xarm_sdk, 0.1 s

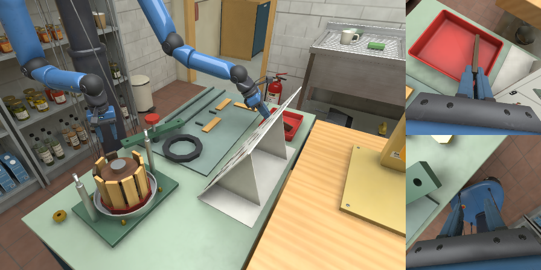R 340 -89 855, 0 0 -100, -24 -97 0, 42. L 619 518 875, 47 42 -78, 67 -74 0, 10. Base. Camera 1174 -203 1420, -66 45 -60, 57 82 -1
right.set_servo_cartesian([340.3, -89.0, 855.0, -180.0, 0.1, -14.1])
right.set_gripper_position(378)
left.set_servo_cartesian([618.6, 517.9, 875.3, 179.7, -39.0, 42.6])
left.set_gripper_position(89)
base.move(0.0, 0.0, 0.0)

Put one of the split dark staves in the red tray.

right.set_servo_cartesian([341.3, -88.4, 854.8, -180.0, 0.2, -14.1])
left.set_servo_cartesian([618.2, 516.6, 850.1, 179.7, -38.5, 42.6])
left.set_gripper_position(71)
base.move(0.1, 0.2, 0.0)
